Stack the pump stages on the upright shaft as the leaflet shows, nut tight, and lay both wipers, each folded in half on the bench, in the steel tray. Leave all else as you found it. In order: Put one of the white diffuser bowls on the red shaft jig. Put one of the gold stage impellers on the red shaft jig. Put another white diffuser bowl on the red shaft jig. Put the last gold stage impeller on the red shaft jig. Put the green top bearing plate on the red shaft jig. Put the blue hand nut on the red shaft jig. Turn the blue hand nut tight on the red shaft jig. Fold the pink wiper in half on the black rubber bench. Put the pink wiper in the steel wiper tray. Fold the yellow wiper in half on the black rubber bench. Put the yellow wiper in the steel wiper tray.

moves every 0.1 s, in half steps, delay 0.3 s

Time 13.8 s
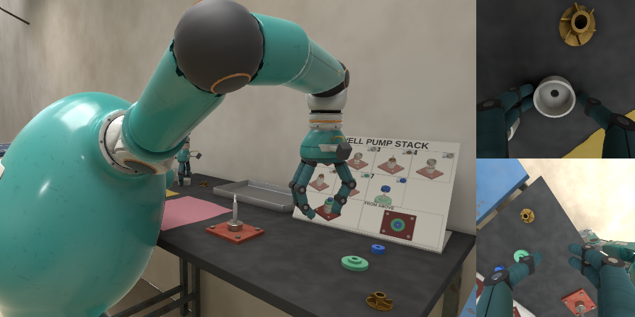C509 R539548402500600500403500476039t500471645i512527646m488527646e495485342 L439584628500600500495500400066t500542646i512459647m488459647e378511587

Lt500486497i500511498m500509498
Lt500473491i500521495m500519495
Lt500465486i500528492m500526492
Lt500467487
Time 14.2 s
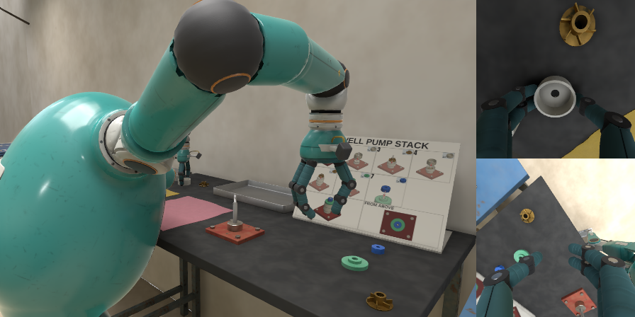C509 R539548402500600500403500476039t500471645i512527646m488527646e495485342 L439584628500600500495500400051t500535646i512465647m488467647e378511587

L500488500t500466487i500530491m500528492
L500464500t500467487
L504436493m500527492
L509416480
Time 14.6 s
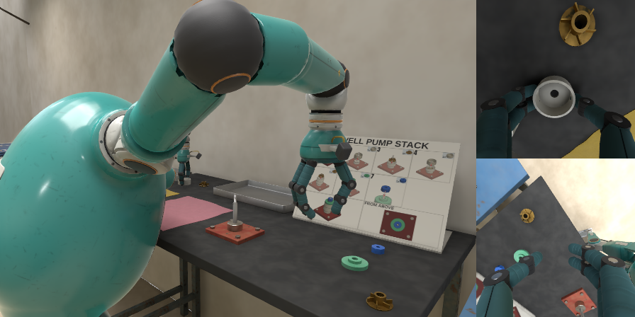C509 R539548402500600500403500476039t500471645i512527646m488527646e495485342 L439584627500600500494500400047t500531645i512466646m488468646e378511587

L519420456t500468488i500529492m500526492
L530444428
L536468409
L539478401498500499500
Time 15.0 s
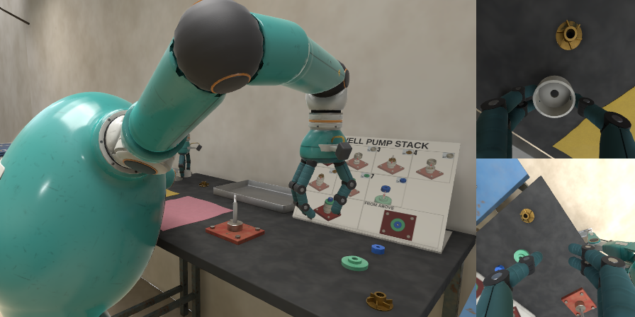C509 R539548402500600500403500476039t500471645i512527646m488527646e495485342 L440570624500600501494501400047t500531645i512466646m488469646e376505585

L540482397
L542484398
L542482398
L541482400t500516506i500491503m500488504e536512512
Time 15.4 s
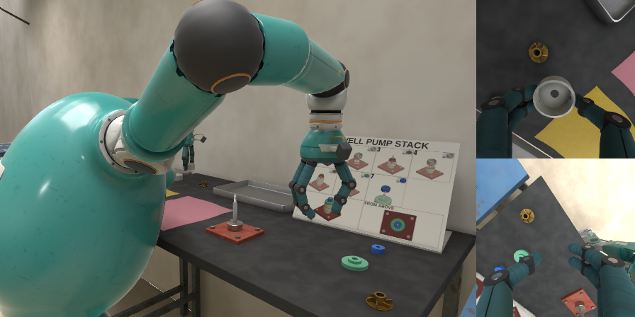C509 R539548402500600500403500476039t500471645i512527646m488527646e495485342 L449563602500600501494501400047t500531645i512466646m488469646e376503585

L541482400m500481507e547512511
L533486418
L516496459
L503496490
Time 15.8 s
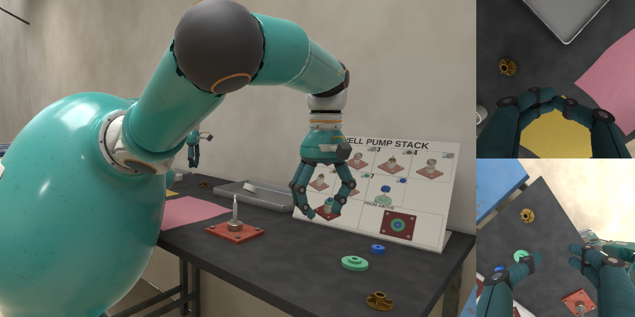C509 R539548402500600500403500476039t500471645i512527646m488527646e495485342 L457559583500600501494501400011t500513640i512484643m488484643e383505587

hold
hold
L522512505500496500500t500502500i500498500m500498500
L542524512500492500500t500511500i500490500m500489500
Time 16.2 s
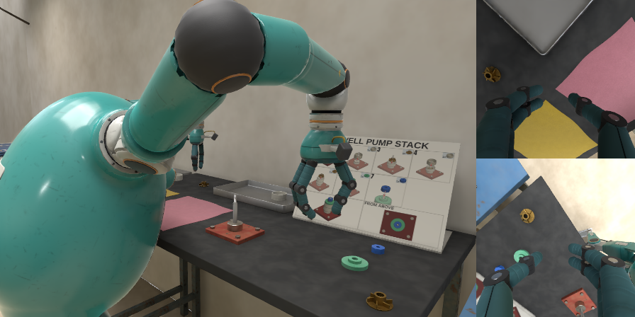C509 R539548402500600500403500476039t500471645i512527646m488527646e495485342 L460558575500600501494501400039t500528645i512472646m488473647e386506588

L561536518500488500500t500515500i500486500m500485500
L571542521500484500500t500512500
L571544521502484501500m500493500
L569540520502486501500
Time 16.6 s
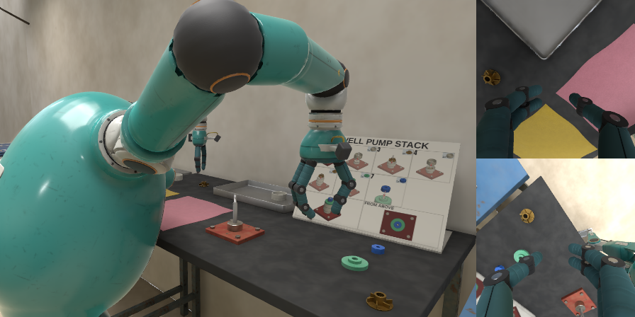C509 R539548402500600500403500476039t500471645i512527646m488527646e495485342 L466561577500600500499500400050t500534645i512467646m488467647e394512589

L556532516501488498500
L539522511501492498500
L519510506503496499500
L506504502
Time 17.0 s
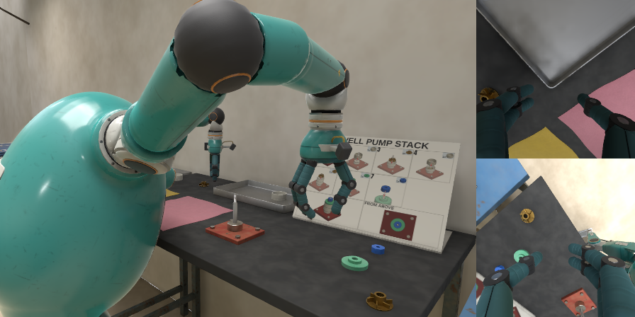C509 R539548402500600500403500476039t500471645i512527646m488527646e495485342 L481570581499600500510500400068t500543645i512459646m488458647e408520589

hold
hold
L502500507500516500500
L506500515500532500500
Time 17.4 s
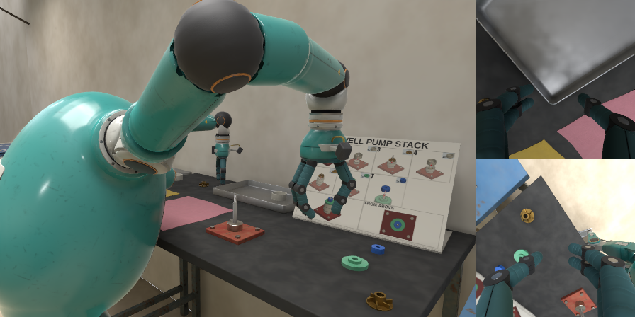C509 R539548402500600500403500476039t500471645i512527646m488527646e495485342 L484572582500600500513500401068t500543645i512458646m488458647e410521588

L506498519500546500500
L506498521500552500500
L505500518500544500500
L504500512500532500500
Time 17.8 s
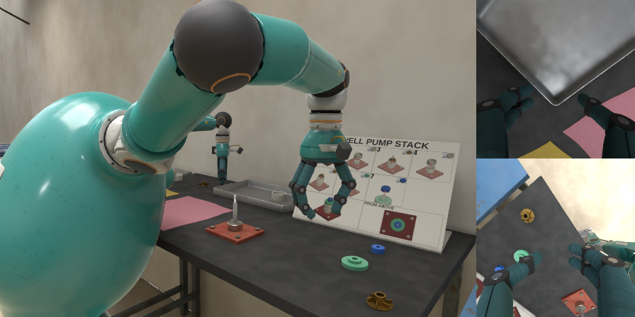C509 R539548402500600500403500476039t500471645i512527646m488527646e495485342 L485572585500600500492500400068t500543645i512458646m488458647e411521588

L502500507500518500500
L501500503
hold
hold
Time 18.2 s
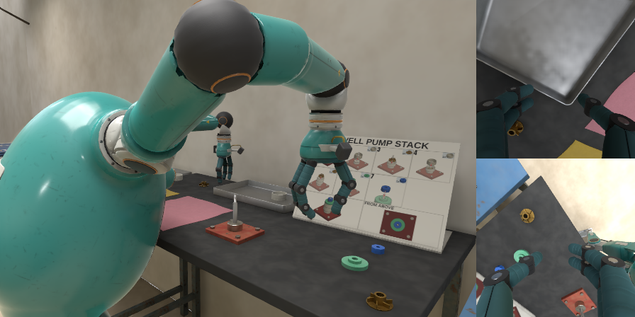C509 R539548402500600500403500476039t500471645i512527646m488527646e495485342 L486572588500600500467500405068t500543645i512458646m488458647e412521588

L527500488500492500500
L558502477500486500500
L581504465500480500500
L593504461500476500500
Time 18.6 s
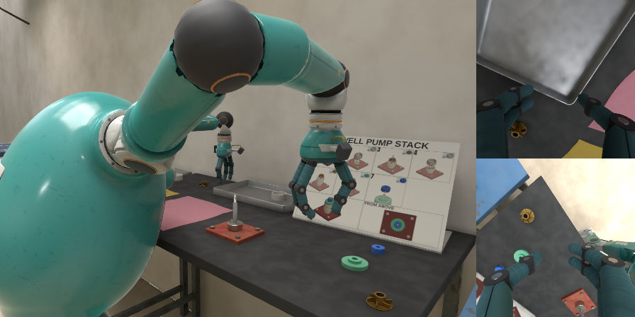C509 R539548402500600500403500476039t500471645i512527646m488527646e495485342 L490572586500600500471500404068t500543645i512458646m488458647e414521588

L595502460502474501500
L598502458503474499500
L598502458503476499500
L597504460503476499500
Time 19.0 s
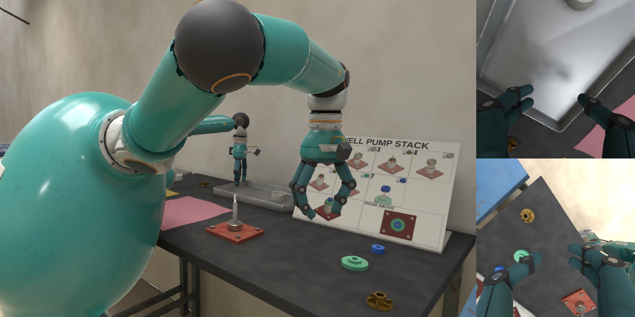C509 R539548402500600500403500476039t500471645i512527646m488527646e495485342 L510573578499600500488500401068t500543645i512458646m488458647e433523581

L597502460501476498500
L592502463501476498500
L577500470503480499500
L556500478503486497500
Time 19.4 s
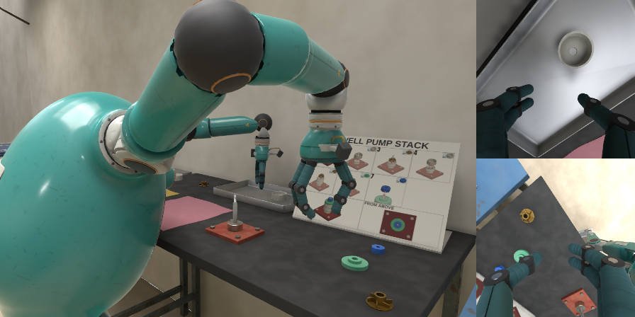C509 R539548402500600500403500476039t500471645i512527646m488527646e495485342 L528574570499600499504499400068t500543645i512458646m488458647e454522566

L529500488
L509500499501498498500
hold
hold
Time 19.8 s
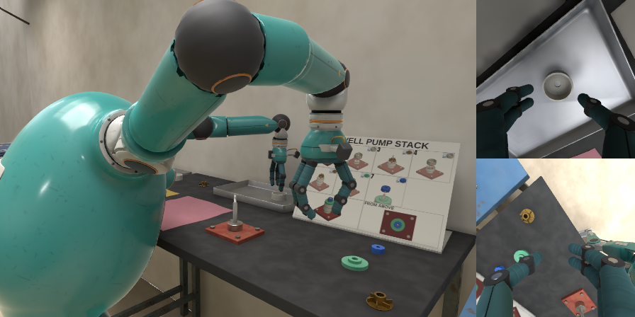C509 R539548402500600500403500476039t500471645i512527646m488527646e495485342 L540574565500600500515500401068t500543645i512458646m488458647e467519550

L499520496
L498540493
L497548495
L499540497
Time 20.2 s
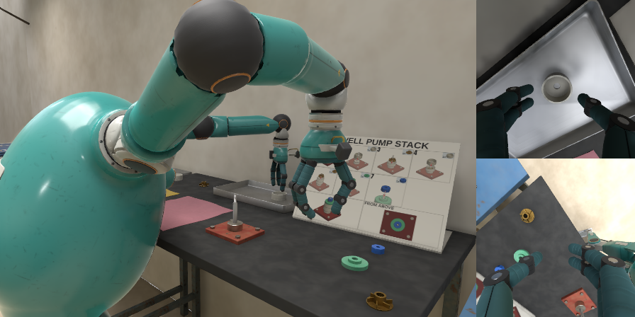C509 R539548402500600500403500476039t500471645i512527646m488527646e495485342 L540577565500600500515500401068t500543645i512458646m488458647e467520551

L500532500
L500520500
L500510500
hold
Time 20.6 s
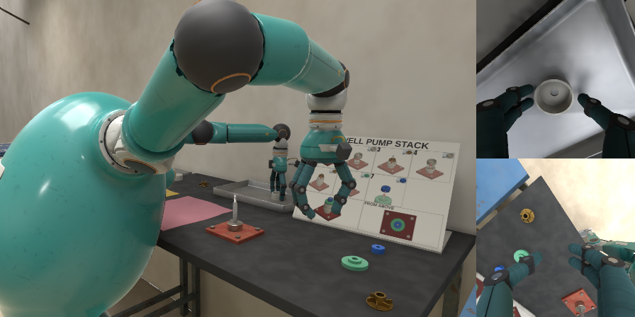C509 R539548402500600500403500476039t500471645i512527646m488527646e495485342 L540584564500600500515500401068t500543645i512458646m488458647e467524551

hold
hold
L499502502t500496500i500504500m500504500
L501496503t500488500i500512500m500512500
L501494503
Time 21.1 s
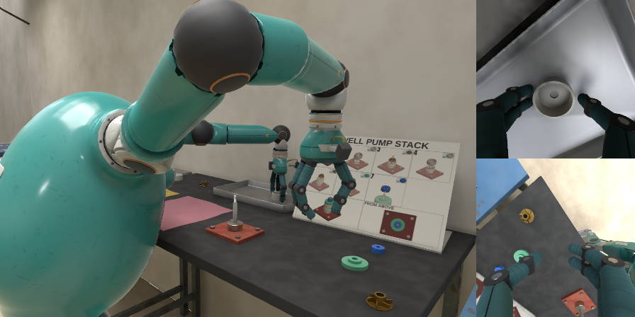C509 R539548402500600500403500476039t500471645i512527646m488527646e495485342 L540584564500600500515500401068t500543645i512458646m488457646e467524550

L500492500t500493500i500506500m500507500
L500476500t500488498i500509499m500508499
L501452498t500475492i500520495m500517496
L497426491t500465486i500528491m500525492
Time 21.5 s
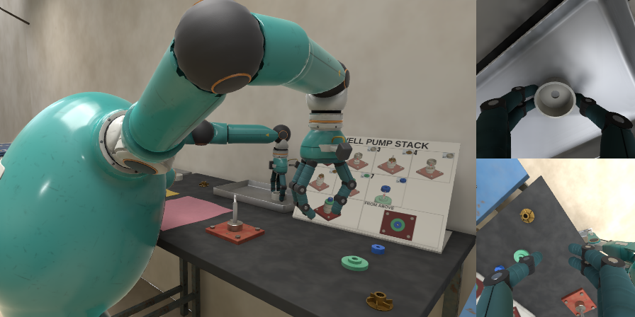C509 R539548402500600500403500476039t500471645i512527646m488527646e495485342 L540583564500600500515500401052t500535646i512466647m488467647e467524550

L489416475t500467487
L477428448t500466487i500531491m500527492
L464450425
L457466412
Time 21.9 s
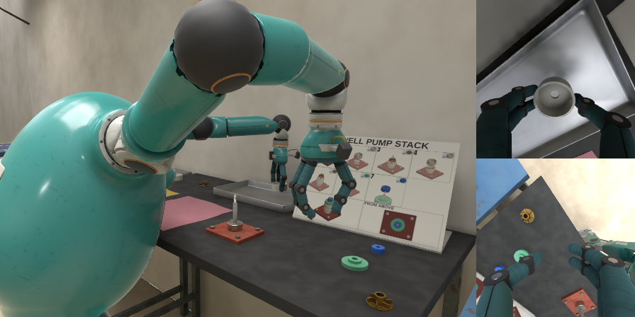C509 R539548402500600500403500476039t500471645i512527646m488527646e495485342 L539569562500600500515500401048t500532645i512466646m488468646e465518554

L456472408
L456476408e489490515
L457474406e491472510
L455474405e497466501
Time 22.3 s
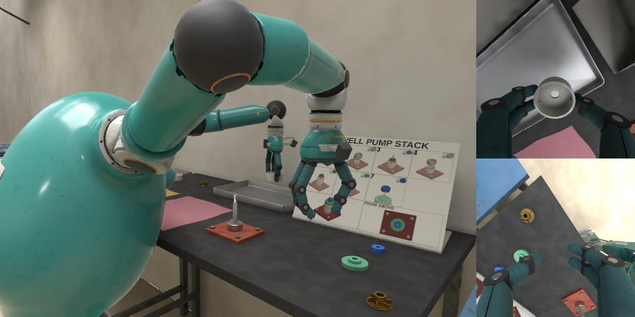C509 R539548402500600500403500476039t500471645i512527646m488527646e495485342 L531560545501600501515501401048t500532645i512466646m488468646e460517561

L455474405497498501500e502474494
L455480405e508474490
L457482406e509468484
L455488405e515476480
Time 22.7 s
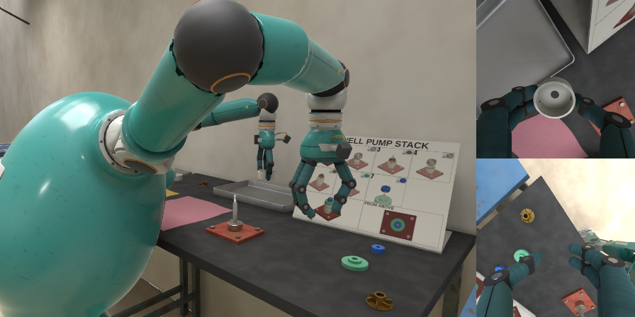C509 R539548402500600500403500476039t500471645i512527646m488527646e495485342 L520554522501600501516501401048t500532645i512466646m488468646e459511562

L454490403
L455502405
L456500403
L455504405
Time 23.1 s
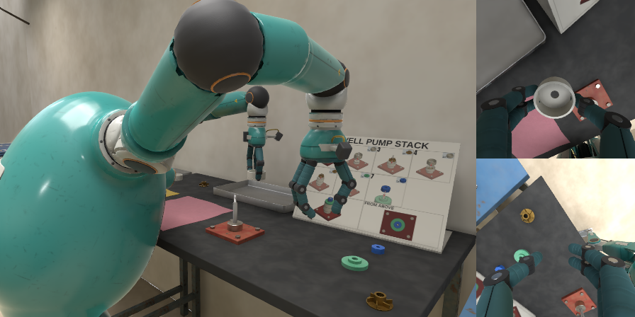C509 R539548402500600500403500476039t500471645i512527646m488527646e495486342 L511552502500600501516501401048t500532645i512466646m488468646e462506558

L456504410
L464506425
L476504446
L487502470
